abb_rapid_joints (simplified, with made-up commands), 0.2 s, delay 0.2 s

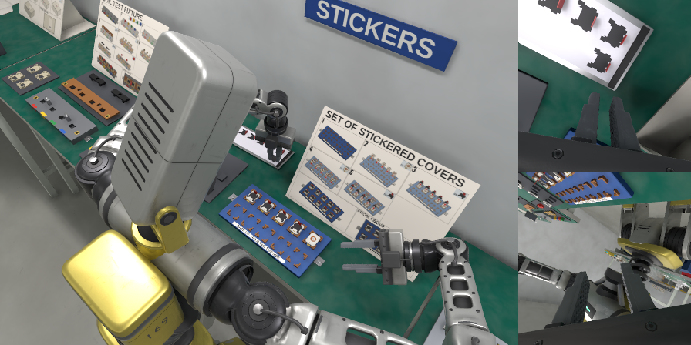R joints 102 74 -120 97 -21 90 -151, 316 -247 155, -46 82 -35, -55 -57 -61, 39. L joints 92 26 -101 79 -86 80 -109, 515 124 62, 0 0 -100, 32 -95 0, 14. Torso joints 376. Base. Camera -105 -349 899, 49 42 -76, 65 -76 0
T_ROB_R: MoveAbsJ [102.0,73.6,-119.8,97.1,-20.5,89.6,-150.6], v10, fine, tool0;
T_ROB_R: g_MoveTo 38.9;
T_ROB_L: MoveAbsJ [92.3,26.4,-101.1,79.2,-86.0,80.5,-108.9], v10, fine, tool0;
T_ROB_L: g_MoveTo 14.0;
Set_torso [375.5];
Set_base [0.0,0.0,0.0];

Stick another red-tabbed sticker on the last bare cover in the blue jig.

T_ROB_L: MoveAbsJ [89.9,24.4,-100.6,69.9,-86.3,79.5,-129.9], v200, fine, tool0;
Set_base [0.0,0.1,0.0];
